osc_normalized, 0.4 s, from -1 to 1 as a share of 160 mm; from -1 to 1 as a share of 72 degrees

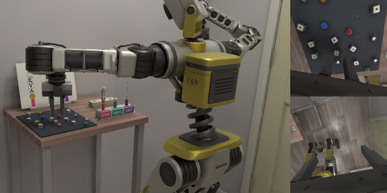R 278 -275 271, 0 0 -100, 0 -100 0, 110. L 394 352 49, 0 0 -100, -31 -95 0, 25. Base. Camera -796 860 501, 75 -60 -28, -61 -79 6

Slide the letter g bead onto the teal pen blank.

[0.000, 0.000, 0.000, 0.000, 0.000, 0.000, -1.00, 0.002, 0.028, -0.049, -0.002, 0.001, -0.013, 0.55, 0.000, 0.000, 0.000]
